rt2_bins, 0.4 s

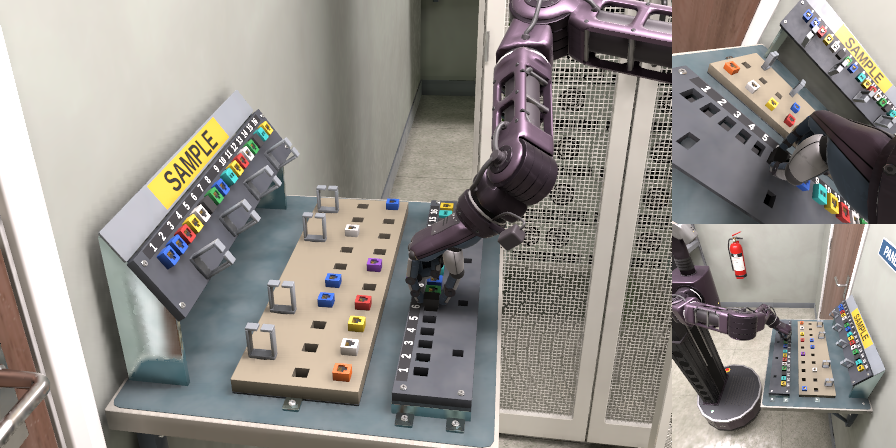R 470 -39 43, 2 0 -100, 100 2 2, 7, tips 13 26 104, 13 54 105, 6 38 53, -8 35 47, -18 35 43. Base. Camera 380 789 597, 22 -85 -47, -97 -23 -5

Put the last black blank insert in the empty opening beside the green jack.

0 128 128 125 128 128 128 255 128 125 129 128 131 130 128 128 128 128 128 128 128 128 128 128 128 128
